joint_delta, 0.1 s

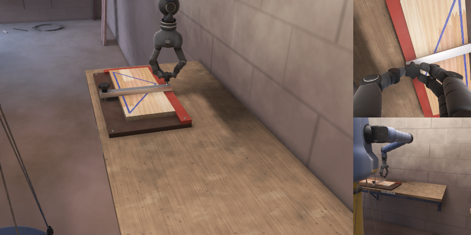R joints 93 16 -112 90 -69 3 14, 775 18 931, -1 1 -100, -87 49 2, 31, tips 0 -27 176, 15 28 178, -15 24 177. Torso joints 821. Base. Camera 202 -1236 1475, 39 79 -48, 90 -43 2

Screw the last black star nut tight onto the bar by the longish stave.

R496499499496503497498485t500516495i500483495m500491498 B500500500
